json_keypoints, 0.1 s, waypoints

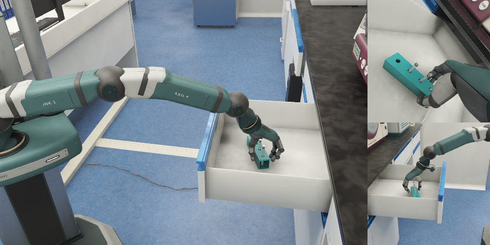R 406 698 33, -1 -7 -100, 43 90 -7, 47, tips 15 16 124, 21 78 125, 4 78 125. Camera 1037 31 749, -72 43 -54, 54 84 -5
{"arm": {"points": [407.3, 706.1, 152.3, 391.7, 667.5, 34.8, 420.7, 728.0, 30.4], "thumb": [15.0, 15.7, 124.4], "index": [21.3, 78.0, 125.4], "middle": [4.0, 77.9, 125.3]}}

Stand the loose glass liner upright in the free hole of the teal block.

{"arm": {"points": [398.0, 691.0, 153.8, 390.6, 666.5, 31.8, 419.1, 727.5, 36.5], "thumb": [15.1, 14.9, 124.4], "index": [21.2, 78.0, 125.4], "middle": [4.1, 78.3, 125.2]}}
